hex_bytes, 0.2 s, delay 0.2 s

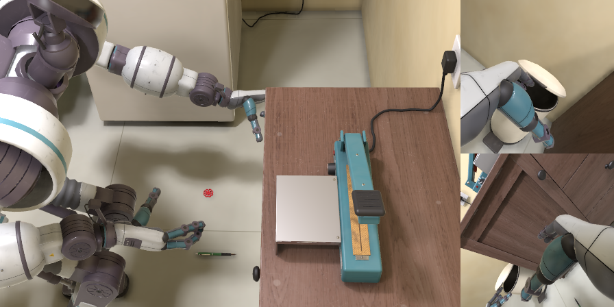R -203 1278 908, 56 22 80, 76 24 -61, 119, tips 21 -14 152, 30 130 154, 6 130 155. L 64 1455 1350, 57 49 -66, -76 1 -64, 86, tips 21 14 152, 22 -130 153, 8 -54 93. Camera 1879, -4 76 65, 100 5 0

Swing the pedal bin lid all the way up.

8008008008008008000008008008008008008008008008009E774B7C982E7B07E6448800800800800800800800800800
